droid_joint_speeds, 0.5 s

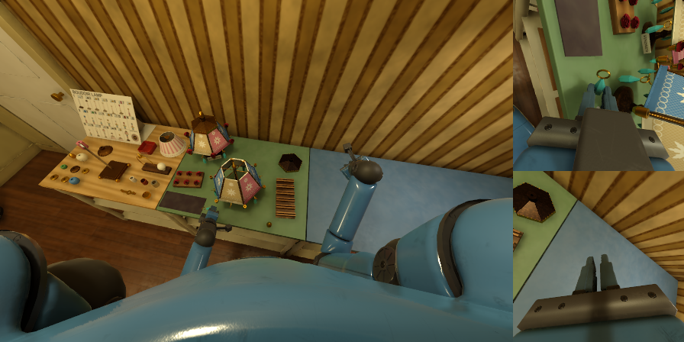R joints 28 0 128 0 -85 123, 489 -432 275, 60 -32 -74, 29 -77 57, 13. L joints -12 -28 106 -24 -33 90, 410 198 50, 75 7 -66, 61 -46 64, 17. Torso joints 732. Base. Camera 99 -5 884, 54 -3 -84, -6 -100 0

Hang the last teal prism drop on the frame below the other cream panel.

[0.00, 0.00, 0.00, 0.00, 0.00, 0.00, 0.86, -0.27, -0.18, 0.03, -0.40, 0.31, -0.59, 0.87, 0.000, 0.000, 0.000, 0.000]
